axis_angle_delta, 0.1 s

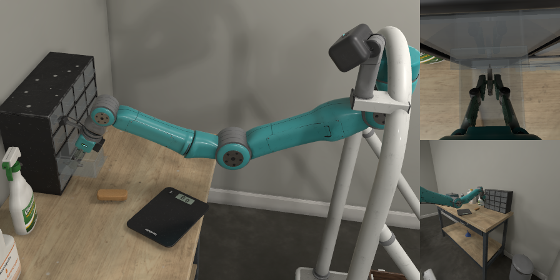R 1197 98 106, 49 0 -87, 0 -100 0, 17. Camera 624 1345 1132, 10 -81 -58, -99 -15 4

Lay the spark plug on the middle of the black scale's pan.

position: -0.4 0.0 0.8; rotation: 0.32 -0.26 0.91 0.1; gripper: 0.0
